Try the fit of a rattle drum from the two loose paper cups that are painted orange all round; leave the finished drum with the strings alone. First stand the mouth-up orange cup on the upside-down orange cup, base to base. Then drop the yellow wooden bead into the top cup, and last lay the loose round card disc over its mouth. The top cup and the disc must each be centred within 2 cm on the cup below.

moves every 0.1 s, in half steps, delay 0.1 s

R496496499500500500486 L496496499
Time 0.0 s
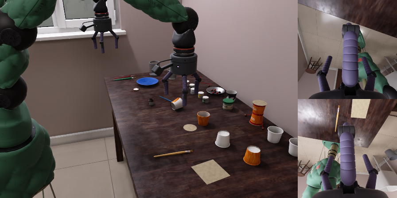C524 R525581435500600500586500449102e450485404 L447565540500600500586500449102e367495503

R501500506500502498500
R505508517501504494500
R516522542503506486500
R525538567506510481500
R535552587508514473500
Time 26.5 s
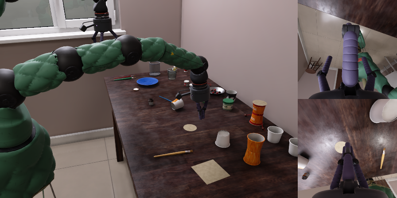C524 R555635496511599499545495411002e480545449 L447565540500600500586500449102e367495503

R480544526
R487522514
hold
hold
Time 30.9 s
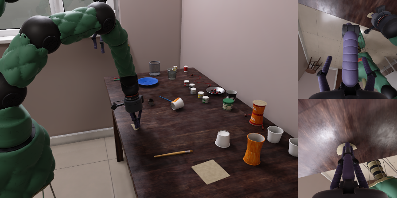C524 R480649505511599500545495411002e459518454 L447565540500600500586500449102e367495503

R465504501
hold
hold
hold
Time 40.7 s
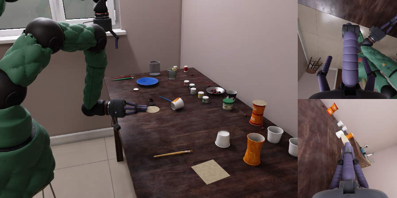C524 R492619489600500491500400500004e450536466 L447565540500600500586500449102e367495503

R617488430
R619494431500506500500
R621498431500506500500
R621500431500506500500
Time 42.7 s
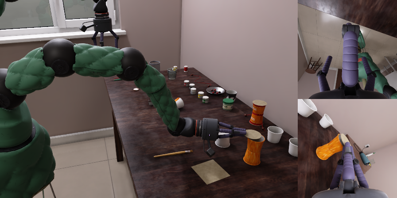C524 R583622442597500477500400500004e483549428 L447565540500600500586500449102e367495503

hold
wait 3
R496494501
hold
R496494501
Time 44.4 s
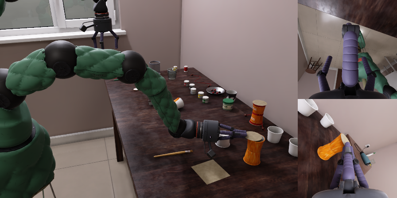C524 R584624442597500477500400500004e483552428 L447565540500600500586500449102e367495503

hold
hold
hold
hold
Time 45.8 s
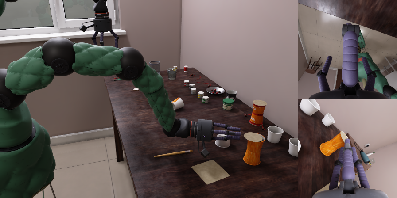C524 R577623444597501477501400500025e482549428 L447565540500600500586500449102e367495503

R410434520500500498500
R410426520
R416428519
R433440517
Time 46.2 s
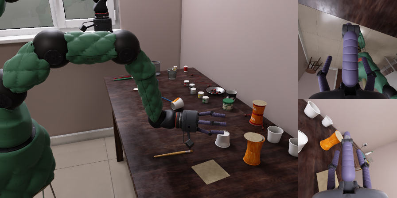C524 R563614447597500478500400500060e479537430 L447565540500600500586500449102e367495503

R451456510
R470474506
hold
R494492501
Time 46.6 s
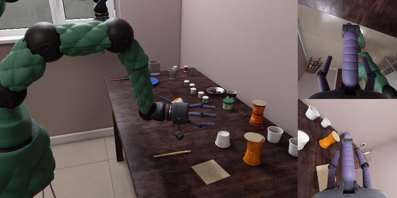C524 R555607449597500478500400500060e475528430 L447565540500600500586500449102e367495503

hold
hold
hold
hold
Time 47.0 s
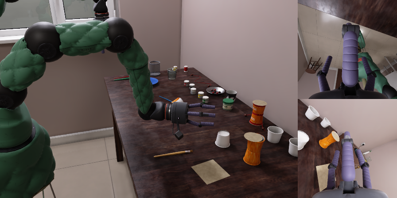C524 R555607449597500477500400500060e474528431 L447565540500600500586500449102e367495503

hold
hold
hold
hold
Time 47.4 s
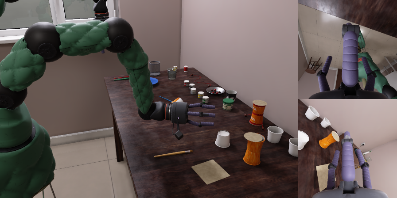C524 R555607449597500477500400500060e474528431 L447565540500600500586500449102e367495503

done
